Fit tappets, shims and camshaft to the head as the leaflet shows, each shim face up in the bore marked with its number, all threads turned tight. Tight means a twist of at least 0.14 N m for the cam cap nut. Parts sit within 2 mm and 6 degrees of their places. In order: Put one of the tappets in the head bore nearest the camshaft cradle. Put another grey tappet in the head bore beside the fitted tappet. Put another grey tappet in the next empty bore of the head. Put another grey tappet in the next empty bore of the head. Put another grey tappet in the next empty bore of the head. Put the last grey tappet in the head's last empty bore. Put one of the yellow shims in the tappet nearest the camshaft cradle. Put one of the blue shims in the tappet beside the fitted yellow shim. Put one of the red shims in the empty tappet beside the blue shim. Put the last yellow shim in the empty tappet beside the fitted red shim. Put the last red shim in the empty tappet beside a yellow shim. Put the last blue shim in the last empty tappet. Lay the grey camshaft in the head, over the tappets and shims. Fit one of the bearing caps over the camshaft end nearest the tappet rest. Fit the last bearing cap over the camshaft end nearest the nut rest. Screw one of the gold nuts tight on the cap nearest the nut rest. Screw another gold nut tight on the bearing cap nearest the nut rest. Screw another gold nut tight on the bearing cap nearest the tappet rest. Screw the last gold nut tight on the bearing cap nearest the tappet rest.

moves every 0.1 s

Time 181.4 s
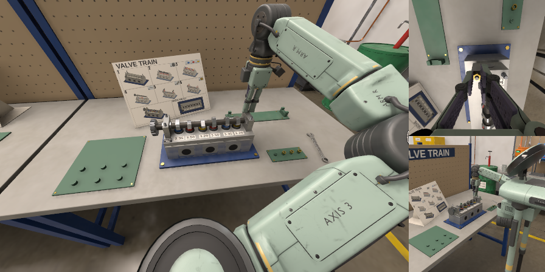C544 R543569362500600500497500400013e574537281 E493545

R500500499500558500500e500499499
R500500500500539500500
hold
hold
R500500500500500500500
hold
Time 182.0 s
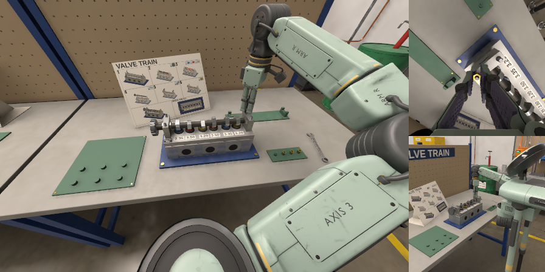C544 R543570361500600500445500417013e573537281 E493545

hold
R500500500500500500510
R500500500500500500508
hold
hold
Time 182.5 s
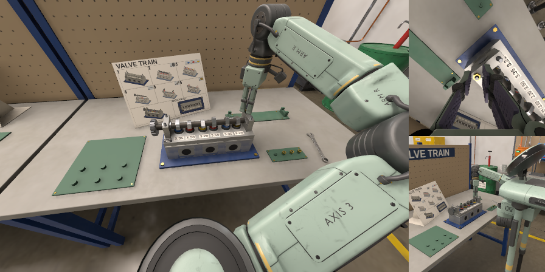C544 R543570361500600500445500417021e574536281 E493545

R500500500500496500500
R500500501500476500500
R500500501500453500500
R500500502500441500500
R500500501500438500500e503513507
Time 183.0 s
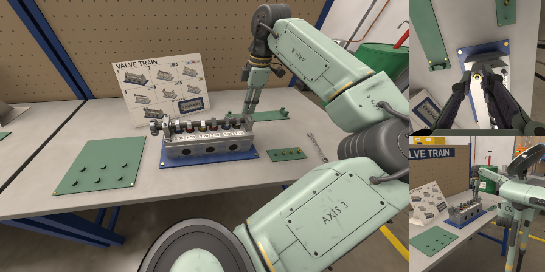C544 R543569362500600500506500400021e575541283 E493545

R499500501500438500500e501506504
R500500501500438500500e499499501
R499500501500437500500e499499501
R499500501500437500500e499500502
R499500500500438500500e500500500
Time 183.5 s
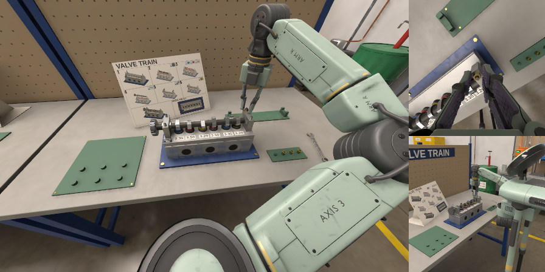C544 R543569362500600500592500460021e575542285 E493545

R499500500500438500500e500500500
R499500500501439500500e500498499
R498500500501437500500
R499500499500437500500e500499499
R499500499500438500500
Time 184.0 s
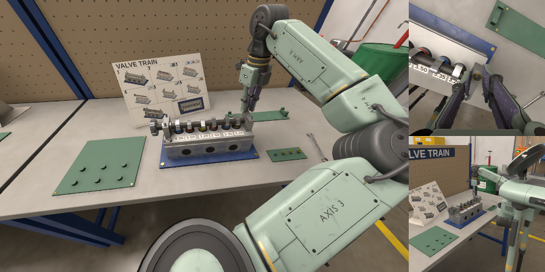C544 R542570362500600500578500563021e575543285 E493545

R500499499500438500500e499495497
R500500499500439500500
R500500499500438499500e500498497
R500501499500439500500e501501499
R500500499500439500500e500497497
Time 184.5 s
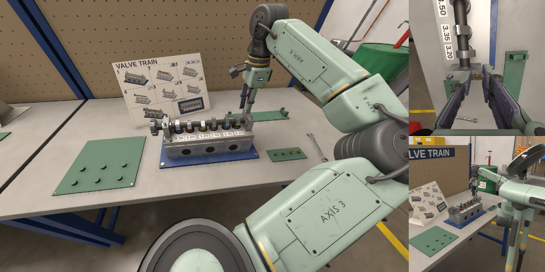C544 R542570361500600500481500598021e575542284 E493545

R501500499500439500500e501501499
R501500499500438500500e500497497
R501500499500437500500e501501498
R501500499500438500500e500500499
R501500500500441500500e500501500
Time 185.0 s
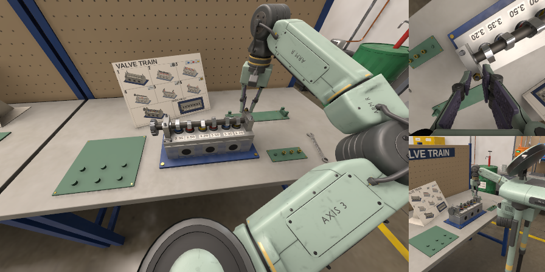C544 R542569361500600500404500529021e575542284 E493545

R501500500500463500500
R500500500500484500500
R500500500
hold
R500500500500500500489
R500500500
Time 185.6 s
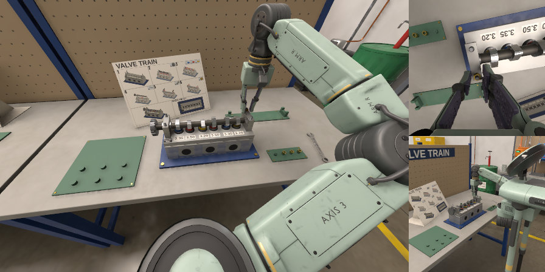C544 R543569361500600500400500506021e575542284 E493545

R500500500500504500500
R500500500500524499500
R500500500500547499500
R499500500500559500500
R499500501501559500497e498492496
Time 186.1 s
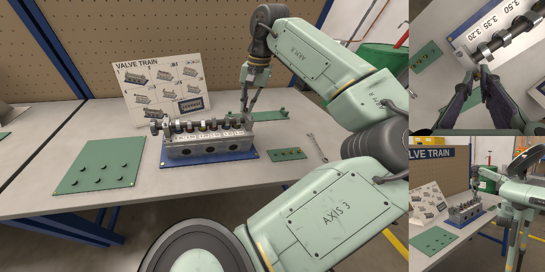C544 R542569361500600500412500547013e574538282 E493545

R500499500500546500497
R500499500500532500497
R500499500500523500506e499498499
R500499500500520500500
R500499500500520500500e501504503
